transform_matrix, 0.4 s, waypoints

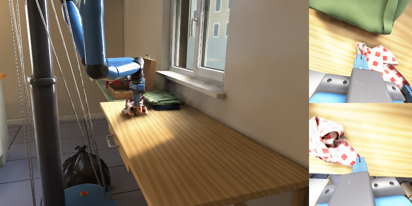R 371 -61 901, 0 0 -100, 4 -100 0, 2. L 489 147 901, 0 0 -100, -6 -100 0, 2. Base. Camera -266 -1301 1264, 51 83 -25, 86 -52 2
right matrix: 0.999 0.044 0.003 0.371 0.044 -0.999 0.000 -0.061 0.003 0.000 -1.000 0.901; gripper: 0.002
left matrix: 0.998 -0.058 0.001 0.489 -0.058 -0.998 -0.002 0.147 0.001 0.002 -1.000 0.901; gripper: 0.002
base: 0.000 0.000 0.000

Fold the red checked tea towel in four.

right matrix: 0.999 0.048 0.002 0.371 0.048 -0.999 0.004 -0.062 0.002 -0.004 -1.000 0.901; gripper: 0.000
left matrix: 0.998 -0.058 -0.001 0.489 -0.058 -0.998 0.003 0.145 -0.001 -0.003 -1.000 0.901; gripper: 0.000
base: -0.017 -0.068 -0.034
